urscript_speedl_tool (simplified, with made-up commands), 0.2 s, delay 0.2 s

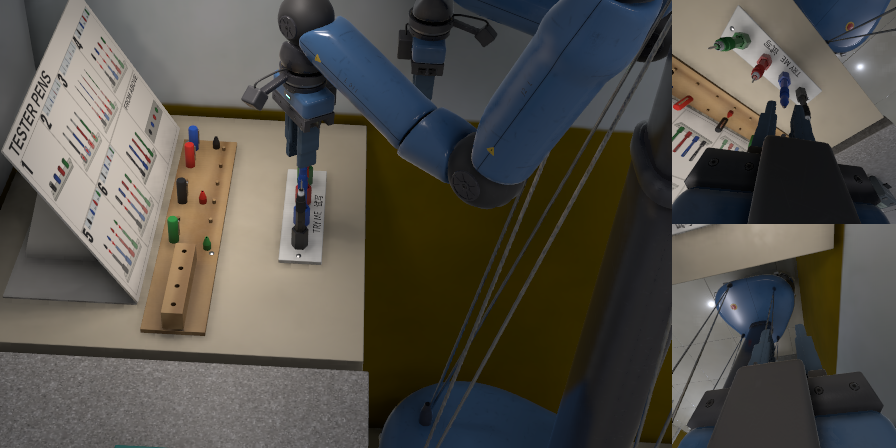R 180 950 1402, -1 100 0, 3 0 100, 30. L -8 936 1227, -1 100 -1, 51 0 -86, 22. Base. Camera 1943, 3 66 75, 100 -5 0

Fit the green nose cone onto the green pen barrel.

right: speedl(in_tool([-0.007, 0.000, 0.036, 0.00, 0.00, 0.00]), a=5)
right: rq_move(175)
left: speedl(in_tool([-0.222, -0.016, 0.010, 0.00, 0.00, -0.24]), a=5)
left: rq_move(197)
set_base([0.000, 0.000, 0.00])
